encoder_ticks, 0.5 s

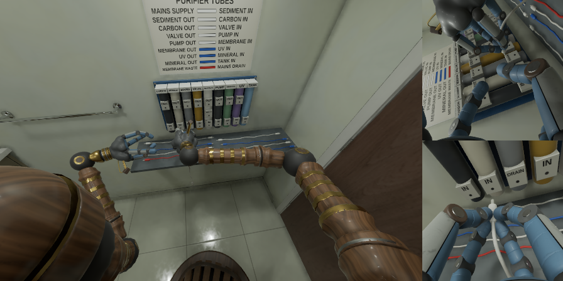R joints 1 71 -96 104 4 -72 -119, 665 346 1034, 77 50 -39, -10 -51 -86, 8, tips 0 -14 178, 15 1 179, 0 14 178, -13 0 178. L joints 90 13 -36 118 96 -95 -30, 538 459 1075, 74 -67 -10, -33 -22 -92, 25, tips 0 22 179, 146 0 158, 0 -22 179, -146 0 158. Torso joints 338. Base. Head 15 44. Camera 115 25 1586, 69 19 -70, 26 -97 0
2060,2856,959,3227,2089,1230,696,8,0,-14,178,15,1,179,0,14,178,-13,0,178,3077,2194,1641,3387,3138,968,1702,25,0,22,179,146,0,158,0,-22,179,-146,0,158,338,0,0,2048,2219,2548

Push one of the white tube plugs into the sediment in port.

2006,2873,947,3087,2117,1286,651,0,0,6,166,-15,0,159,0,-14,159,14,0,159,3078,2387,1565,3460,2929,805,2010,26,0,23,179,146,0,158,0,-23,179,-145,0,158,338,0,0,2048,2218,2548
